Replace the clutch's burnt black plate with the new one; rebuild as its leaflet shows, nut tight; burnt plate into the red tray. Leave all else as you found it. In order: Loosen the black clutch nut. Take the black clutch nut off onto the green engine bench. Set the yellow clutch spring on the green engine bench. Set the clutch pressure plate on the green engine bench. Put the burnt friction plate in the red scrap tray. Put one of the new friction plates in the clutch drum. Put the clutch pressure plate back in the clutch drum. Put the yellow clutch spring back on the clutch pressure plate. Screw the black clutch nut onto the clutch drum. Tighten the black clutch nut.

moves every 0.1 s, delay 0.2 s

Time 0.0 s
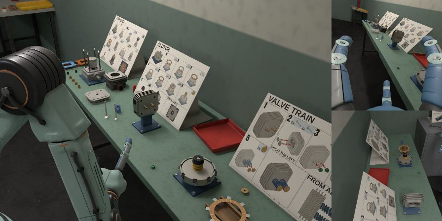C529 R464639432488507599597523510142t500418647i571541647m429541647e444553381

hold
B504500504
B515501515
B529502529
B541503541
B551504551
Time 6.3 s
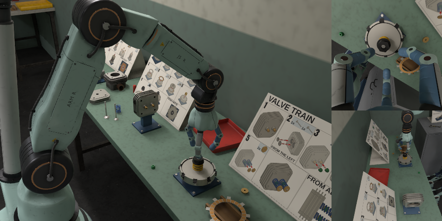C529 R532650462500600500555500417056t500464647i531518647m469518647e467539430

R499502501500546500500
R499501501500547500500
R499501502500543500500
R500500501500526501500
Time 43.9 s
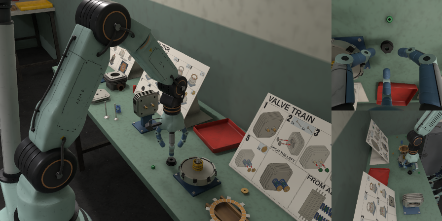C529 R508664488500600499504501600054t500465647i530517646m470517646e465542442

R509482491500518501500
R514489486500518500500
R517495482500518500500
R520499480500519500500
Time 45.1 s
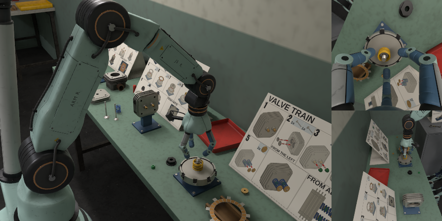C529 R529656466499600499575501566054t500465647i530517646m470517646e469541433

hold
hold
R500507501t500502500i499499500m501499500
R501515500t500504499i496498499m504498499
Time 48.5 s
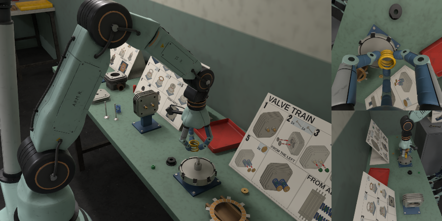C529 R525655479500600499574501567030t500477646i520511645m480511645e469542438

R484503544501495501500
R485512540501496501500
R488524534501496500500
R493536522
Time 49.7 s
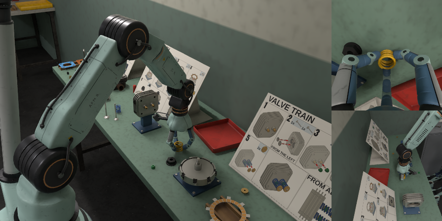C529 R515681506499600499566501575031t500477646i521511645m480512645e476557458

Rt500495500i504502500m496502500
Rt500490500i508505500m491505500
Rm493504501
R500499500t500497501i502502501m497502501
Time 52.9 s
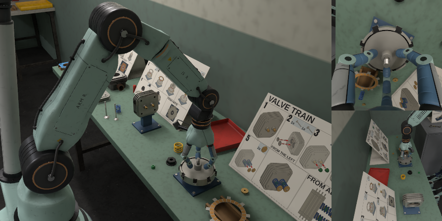C529 R531668465500600499588501547042t500471647i525514647m475514647e475545436

R500501500t500504499i494497498m505497498
Rt500510495i486492493m514492493
Rt500517491i480488487m520488488
Rt500520490i477487485m523487486
Ri477487485m523487485
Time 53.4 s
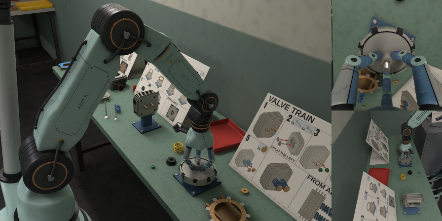C529 R531669465500600499588501547021t500481646i516509646m484509645e476545436

Rt500519490m523486485
R500499500
R500494500
R500487500
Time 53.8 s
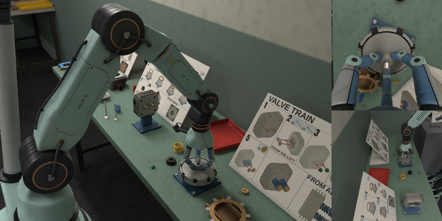C529 R531669465500600499588501547020t500482646i515509645m485509645e476545436

R500480500
R500475500
R500475500
R500479500
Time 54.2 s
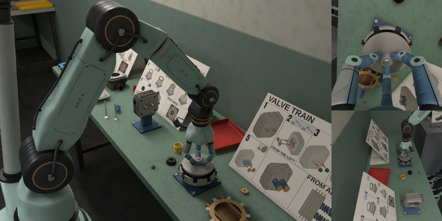C529 R531660465500600499588500547020t500482646i515509645m485509645e472542434

R500488500
R500495500
hold
hold
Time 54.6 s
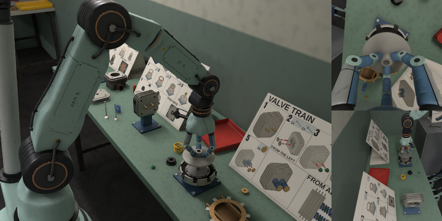C529 R531656465500600499588501547020t500482646i515509645m485509645e469540432

R494500506500498500500i478486486m522485486
R486500514500495501500
R476500523500491501500
R469500530500488500500
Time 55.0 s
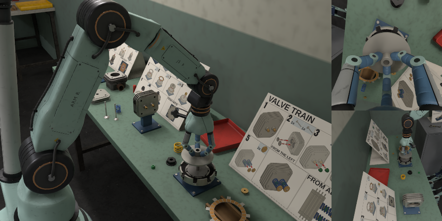C529 R527656469499600499586501551020t500482646i515508645m484509645e468540433

R466499534500487500500
R465499535500487501500
R464500535500486501500
R464500535500486501500
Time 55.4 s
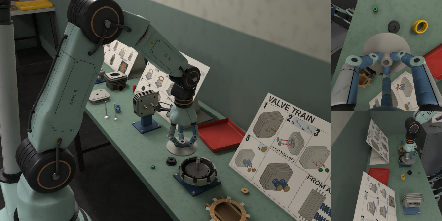C529 R513655482500600498576501565020t500482646i515508645m484509645e463539437

R464500535500487501500
R465501535500487501500
R467510533500487501500
R472521528500489501500
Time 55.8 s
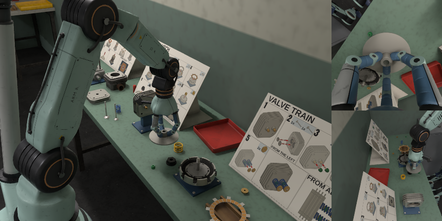C529 R497656497500600497560502580020t500482646i514508645m484509645e459539442

R481535519500493501500
R492543509501497501500
R498542502i479486486m522485485
R500535500
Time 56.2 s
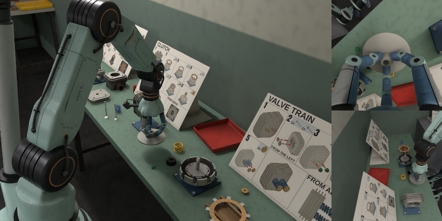C529 R488672506499600497551503586020t500482646i514508645m484509645e461545453

R501523500
R501514499t500515492i484489490m517488489
R500506499t500505498i494496497m506496497
Rt500499500i501500500m499501500
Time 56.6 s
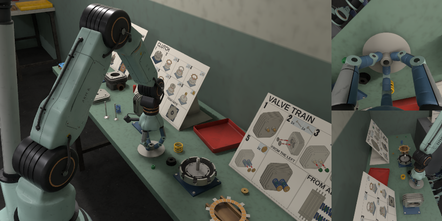C529 R488681506499600497551503586020t500482646i515508645m484509645e465551458

Rt500497500i503502500m497502500
Rt500495500i504502500m496502500
Rt500488500i512507500m490506500
R500500500i510506501m491506501
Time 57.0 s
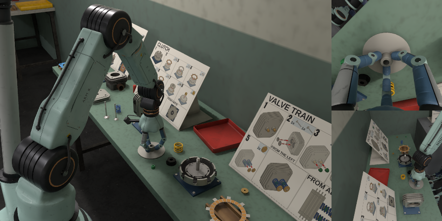C529 R488682506499600498551503586026t500478646i517510645m481510646e465551458

R500499500
R500491500500501500500
R500481500500502499500t500495500i505503500m495503500
R500469500500504499500t500484500i515509500m485508500
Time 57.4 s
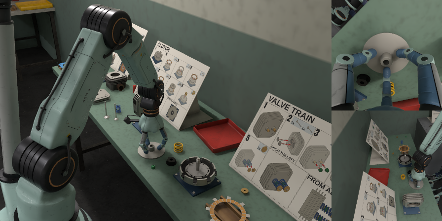C529 R488680506499600498551503586047t500468646i527515646m473516646e465550458

R500460499500506500500t500473500i525514500m476514500
R505457492500508500500t500465500i531518500m469518500
R512459483500509500500t500466501i532518500m469518500
R520474472500509500500t500479500
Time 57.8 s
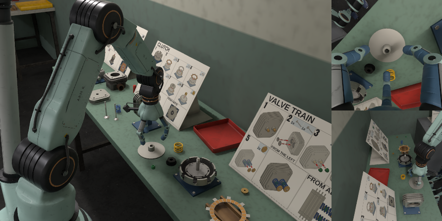C529 R490662503500600498560502580112t500435647i555531648m445532648e460542448

R526489464500508500500
R529497460500507500500t500495499m497502499
R529499459499507500500
R528500458499507500500t500498500
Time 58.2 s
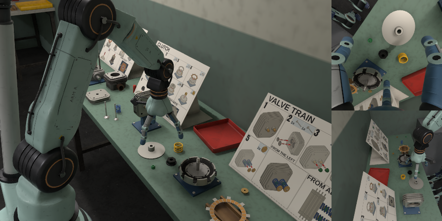C529 R500656490499600499568501573142t500420647i571541647m430541647e459538438

R529500458500507499500t500501500
R529500458500507499500
R528501460499507499500
R526507464499508499500
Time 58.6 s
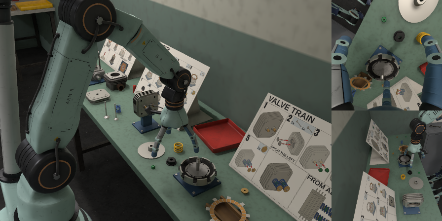C529 R513656472499600500576501565142t500418647i571541647m429541646e461537432

R521515471499507499500
R513519483499505500500
R505518495500504500500
R500511499
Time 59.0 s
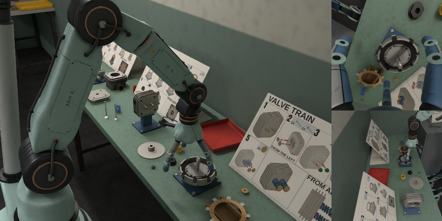C529 R522662459499600499582501557142t500418647i571541647m429541646e466539431

R499504500
hold
hold
hold
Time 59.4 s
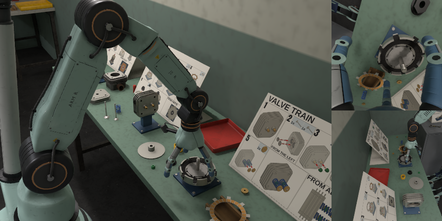C529 R522665459499600500583501556142t500418647i571541647m429541646e468540431

Rt500496498i503502498m496502498
Rt500487493i511507493m488507494
Rt500479486i519511487m481511487
Rt500478483i521512484m480512484
Rt500484487i515509487m486508487
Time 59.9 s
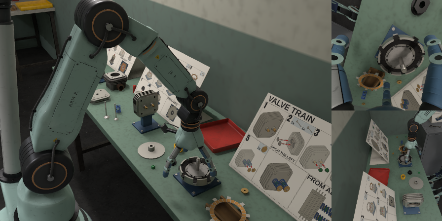C529 R522665459499600499583501556142t500406640i580546641m419547641e468540431

Rt500492493
hold
Rt500500499
R500501500t500505504i495497504m505497503
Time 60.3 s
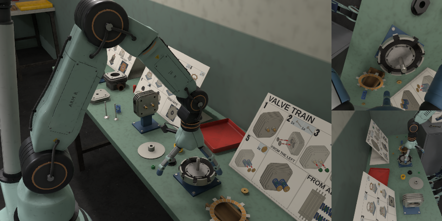C529 R522665459499600500583501556142t500391627i595555629m407554631e468540431

R500506500t500512510i489493509m511493509
R500511500t500512510i489493508m511493508
R500515501t500513510i490494507m509494507
R500517501t500506504i493496505
R500516500499500499500t500505503
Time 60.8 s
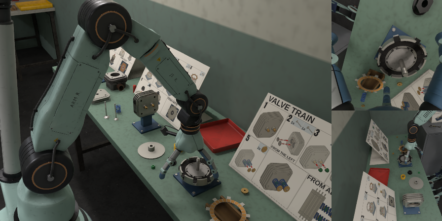C529 R522670459499600499583501556142t500405639i583547638m419546640e471541433

R500511500t500501501m503499502
R500507500500500500500t500505502i494497503m507497503
Rt500508505i492496505m507497505
Rt500511506i491495506m508495505
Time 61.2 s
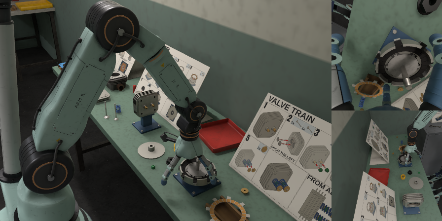C529 R522674459499600499583501556142t500408641i579545641m423545642e474544435

R500500500i493496504m506496503
Rt500507502i503501499m502499501
Rt500506501i503502498m498502499
Rt500506500
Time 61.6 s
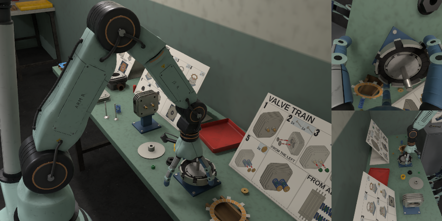C529 R522674459500600499583501556142t500420647i574542645m427541645e474544435

R501500500t500506500
R502500501i497499501m501499500
Rt500500501i492496504m507496503
R501500501t500501500i492496503m508496502
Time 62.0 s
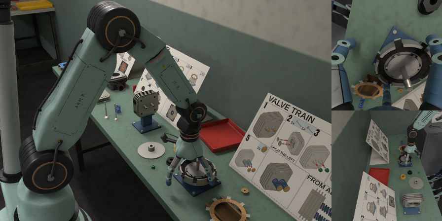C529 R522675459499600499583501556142t500427647i576544643m426543644e474544435

R501500501t500500499i502501499m498502499
Rt500502500i501501500m504498502
Rt500499501i495498502m510495504
Rt500502502i490495504m514492505
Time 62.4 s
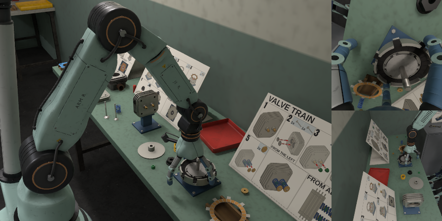C529 R523675460499600499583501556142t500428647i575543644m427542645e474544435

hold
hold
R501498500
R501496500t500501500
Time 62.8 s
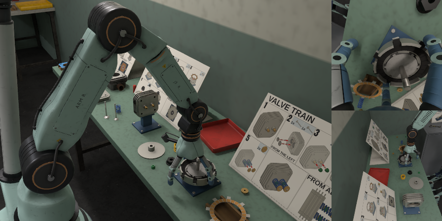C529 R523674460500600499583501556141t500430649i574540645m429538646e474544435

R501493500m512496504
R500490500
R500488500
R500487500
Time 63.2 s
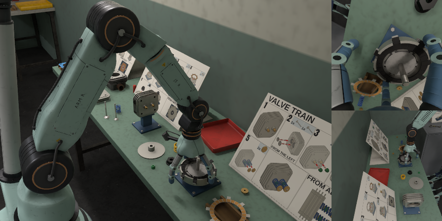C529 R523672460499600499583501556139t500431649i574539645m430537647e473543434

R500492500
R500497500
hold
hold
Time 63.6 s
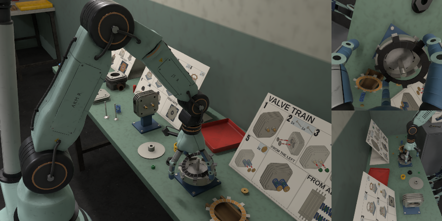C529 R523668460499600499583501556139t500431649i574539645m430537647e471541433

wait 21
R500490500
R500478501
R500466505501499499500
R501460512502499497500
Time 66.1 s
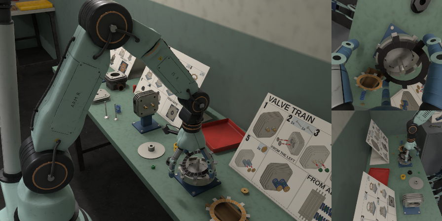C529 R523663460500600499583501556139t500431649i575539645m430536647e468540432

R504465526505497494500
R506475540507496492500
R507483547507495491500
R508486549508495490500
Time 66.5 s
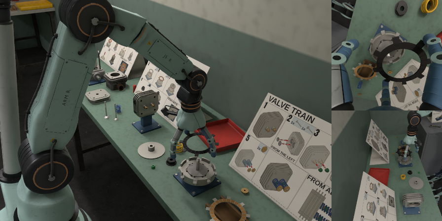C529 R525649471508600506580490559139t500431649i575539645m431536647e460536429

R511491549507495491500
R515496549505494494500
R520505548502494498500
R524513545499494501500
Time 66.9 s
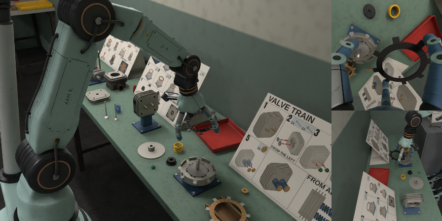C529 R531645496519597516572475564139t500431649i575539645m431536647e462538435

R527521540496495505500
R529527535493495508500
R530530531492495509500
R528529527492496508500
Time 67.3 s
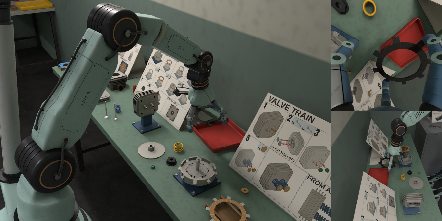C529 R541653511511599510569486571139t500431649i575539645m431536647e477553451

R521523519494497506500
R514515512496498504500
R507507506498499502500
hold
